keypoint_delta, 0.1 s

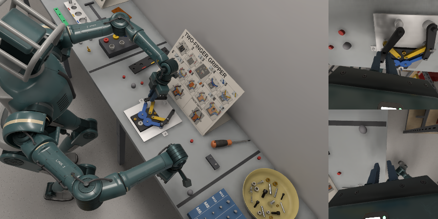R 156 1089 383, 0 100 0, -67 0 -74, 22. L 84 1128 782, -27 96 -11, 38 0 -93, 15. Base. Camera 1995, 11 84 53, 99 -13 0

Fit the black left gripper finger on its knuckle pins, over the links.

R500500500 L501502500495500513506500485 B500500500
